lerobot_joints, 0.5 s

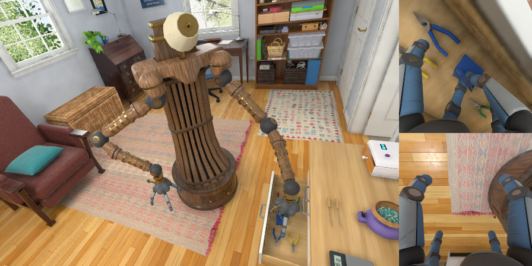R joints 98 74 -145 128 38 -64 -39, 290 -400 420, 0 0 -100, 0 100 0, 195, tips 0 -110 179, 109 0 179, 0 109 179, -109 0 179. L joints 25 55 -79 49 59 -75 70, 795 211 407, -4 -4 -100, -70 -71 5, 0, tips 0 11 182, 115 0 177, 0 -8 183, -116 0 177. Torso joints 94. Camera 1330 -375 1632, -78 23 -58, 39 91 -16
{"right_j1.pos": 98.2, "right_j2.pos": 73.6, "right_j3.pos": -144.5, "right_j4.pos": 127.7, "right_j5.pos": 38.3, "right_j6.pos": -63.5, "right_j7.pos": -38.9, "right_grip.pos": 100, "right_thumb_x.pos": 0.0, "right_thumb_y.pos": -109.6, "right_thumb_z.pos": 178.9, "right_index_x.pos": 109.4, "right_index_y.pos": 0.0, "right_index_z.pos": 179.0, "right_middle_x.pos": 0.0, "right_middle_y.pos": 109.4, "right_middle_z.pos": 179.0, "right_ring_x.pos": -109.4, "right_ring_y.pos": 0.0, "right_ring_z.pos": 179.0, "left_j1.pos": 24.5, "left_j2.pos": 54.8, "left_j3.pos": -79.1, "left_j4.pos": 48.6, "left_j5.pos": 59.0, "left_j6.pos": -75.3, "left_j7.pos": 69.9, "left_grip.pos": 0, "left_thumb_x.pos": 0.0, "left_thumb_y.pos": 10.7, "left_thumb_z.pos": 181.8, "left_index_x.pos": 115.4, "left_index_y.pos": 0.0, "left_index_z.pos": 177.1, "left_middle_x.pos": -0.4, "left_middle_y.pos": -7.9, "left_middle_z.pos": 182.7, "left_ring_x.pos": -115.5, "left_ring_y.pos": 0.0, "left_ring_z.pos": 176.9, "t1.pos": 94.5}

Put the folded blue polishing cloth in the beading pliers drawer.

{"right_j1.pos": 98.2, "right_j2.pos": 73.5, "right_j3.pos": -144.5, "right_j4.pos": 127.7, "right_j5.pos": 38.3, "right_j6.pos": -63.5, "right_j7.pos": -38.9, "right_grip.pos": 100, "right_thumb_x.pos": 0.0, "right_thumb_y.pos": -109.6, "right_thumb_z.pos": 178.9, "right_index_x.pos": 109.4, "right_index_y.pos": 0.0, "right_index_z.pos": 179.0, "right_middle_x.pos": 0.0, "right_middle_y.pos": 109.4, "right_middle_z.pos": 179.0, "right_ring_x.pos": -109.4, "right_ring_y.pos": 0.0, "right_ring_z.pos": 179.0, "left_j1.pos": 24.6, "left_j2.pos": 54.3, "left_j3.pos": -80.0, "left_j4.pos": 49.0, "left_j5.pos": 56.6, "left_j6.pos": -73.7, "left_j7.pos": 71.2, "left_grip.pos": 0, "left_thumb_x.pos": 0.0, "left_thumb_y.pos": -4.3, "left_thumb_z.pos": 172.3, "left_index_x.pos": 119.5, "left_index_y.pos": 0.0, "left_index_z.pos": 175.0, "left_middle_x.pos": -0.3, "left_middle_y.pos": 13.8, "left_middle_z.pos": 171.2, "left_ring_x.pos": -119.5, "left_ring_y.pos": 0.0, "left_ring_z.pos": 174.9, "t1.pos": 94.5}
